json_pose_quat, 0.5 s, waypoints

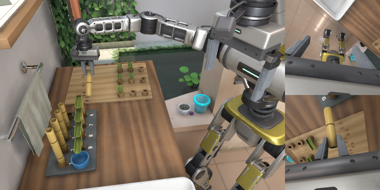R 495 -528 174, 5 7 -100, 83 -56 0, 22. L 389 109 480, 0 0 -100, 0 -100 0, 110. Base. Camera 737 333 748, -40 -66 -64, -85 53 -2
{"right": {"position": [0.495, -0.528, 0.174], "rotation": [0.018, -0.883, -0.467, -0.037], "gripper": 0.022}, "left": {"position": [0.389, 0.109, 0.480], "rotation": [0.000, 1.000, 0.001, 0.001], "gripper": 0.110}, "base": [0.000, 0.000, 0.000]}

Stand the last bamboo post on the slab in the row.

{"right": {"position": [0.505, -0.521, 0.178], "rotation": [-0.037, -0.794, -0.605, 0.047], "gripper": 0.010}}
